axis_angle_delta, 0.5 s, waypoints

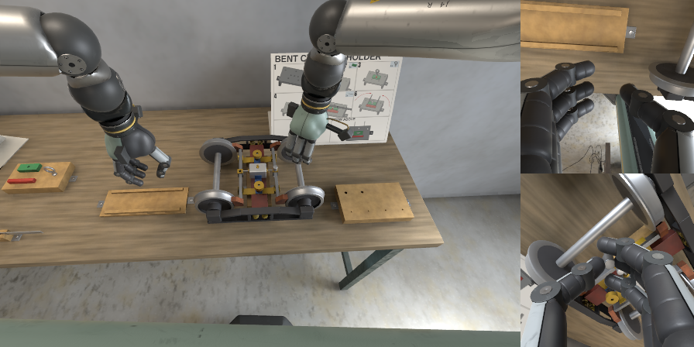R 542 -95 183, -8 6 -99, -85 52 10, 8, tips 0 -11 144, 23 0 144, 0 14 147, -23 3 144. L 469 272 194, -1 0 -100, 5 -100 0, 27, tips 0 23 145, 23 -22 147, 0 -22 146, -23 -21 146. Base. Head 1 54. Camera 129 3 672, 58 1 -81, 2 -100 0

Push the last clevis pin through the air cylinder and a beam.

right position: 0.7 13.6 -0.5; rotation: 0.32 0.39 -0.86 4.2; gripper: 0.0; thumb: 0.0 0.7 -0.3; index: 0.0 0.0 0.0; middle: 0.0 -1.0 -0.3; ring: 0.0 0.0 0.0
left position: 0.0 0.1 0.0; gripper: 2.7; thumb: 0.0 0.0 0.0; index: 0.0 0.0 0.0; middle: 0.0 0.0 0.0; ring: 0.0 0.0 0.0
base: 0.0 0.0 0.0
head: 0.1 0.0
